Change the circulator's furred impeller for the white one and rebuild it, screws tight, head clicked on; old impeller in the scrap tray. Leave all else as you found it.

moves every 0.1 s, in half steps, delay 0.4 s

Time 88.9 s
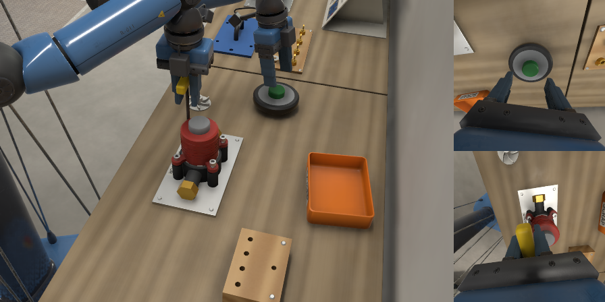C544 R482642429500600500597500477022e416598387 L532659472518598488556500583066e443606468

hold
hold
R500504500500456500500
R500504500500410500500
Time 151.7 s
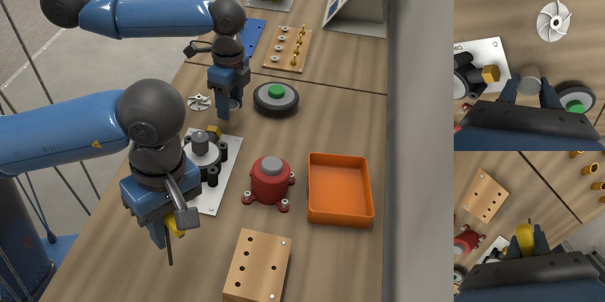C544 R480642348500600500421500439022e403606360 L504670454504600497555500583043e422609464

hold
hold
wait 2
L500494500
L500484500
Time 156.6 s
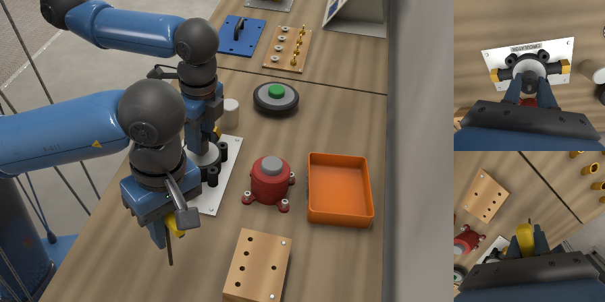C544 R480642348500600500421500439022e403606360 L488661417500600500556500583032e422609462

L504448505
L514468508500498500500
L530496515500494500500
L547520527500492500500
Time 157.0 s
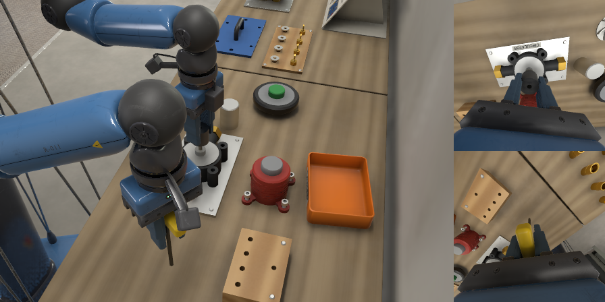C544 R480642348500600500421500439022e403606360 L488653417500600500556500583032e423609462

L562538536500492500500
L574550540500490500500
L577556542501490498500
L574558543501490498500
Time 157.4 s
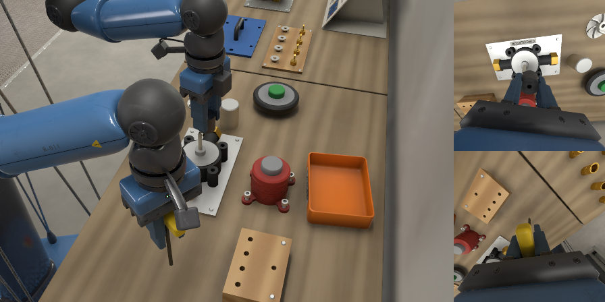C544 R480642348500600500421500439022e403606360 L493649420500600500553500585032e426609460

L566560538501490498500
L554562531501492498500
L533554519
L514540508498498499500
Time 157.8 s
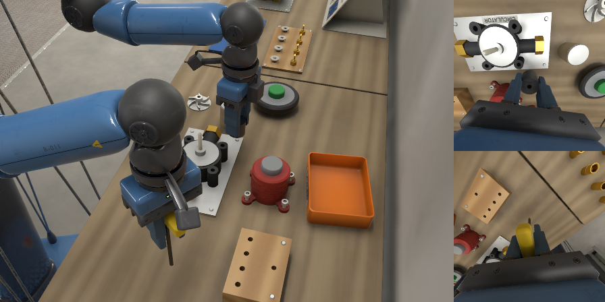C544 R480642348500600500421500439022e403606360 L509661429500600500547500588032e433608458

L502526501
L498514499
hold
hold
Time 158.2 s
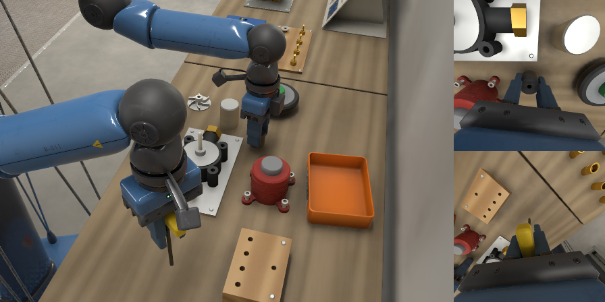C544 R480642348500600500421500439022e403606360 L519673435500600500543500590032e442606457

L500500500
hold
L500502500500500500522
hold
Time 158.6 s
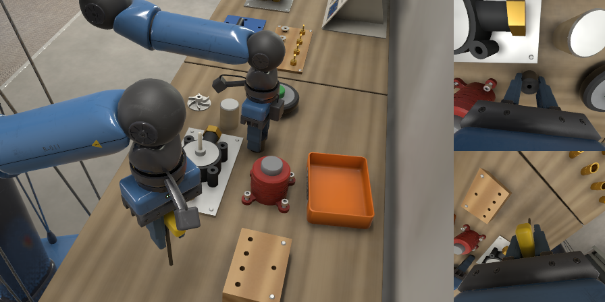C544 R480642348500600500421500439022e403606360 L519676435500600500542500591032e443605457

hold
hold
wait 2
L500496500
L500488500
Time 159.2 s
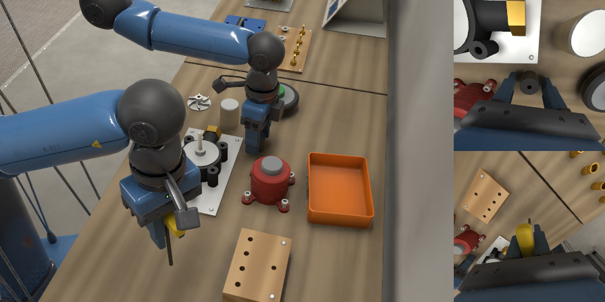C544 R480642348500600500421500439022e403606360 L519676435500600500542500591054e443605457

L500476500
L498462499
L494452499
L478448490500504500500
